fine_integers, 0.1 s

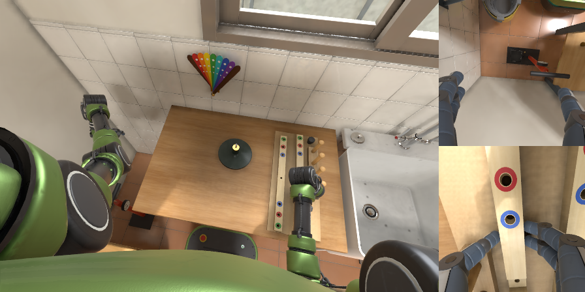R 371 -297 28, 0 0 -100, 0 100 0, 31, tips 0 -24 145, 12 24 146, -12 24 146. L 442 593 63, 0 0 -100, -100 0 0, 126, tips 0 75 145, 12 -74 147, -12 -74 147. Camera 96 14 908, 46 9 -88, 19 -98 0
37123,-29715,2784,-7,-31406,3,3067,0,-2410,14526,1151,2370,14632,-1151,2363,14643,44219,59338,6316,22199,-22197,2,12610,0,7518,14543,1151,-7409,14653,-1152,-7409,14653

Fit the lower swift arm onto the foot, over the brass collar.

37114,-29717,2796,-8,-31410,3,1384,0,-1265,14239,1151,1525,14446,-1151,1525,14455,44230,59347,6300,22208,-22190,3,12610,0,7519,14542,1152,-7410,14652,-1151,-7410,14652
